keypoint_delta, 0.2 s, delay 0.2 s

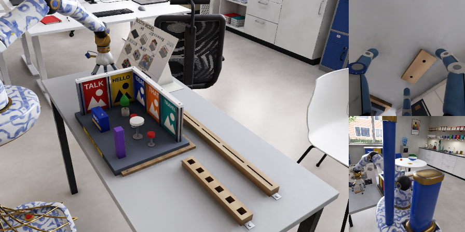R -326 699 1430, 0 100 0, 73 0 69, 134, tips 0 -75 147, 65 38 147, -65 38 147. Base. Camera 735, 1 54 84, 100 -2 0

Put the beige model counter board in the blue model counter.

R501523499518501518483500485t500512500i489493500m509494500 B500500500
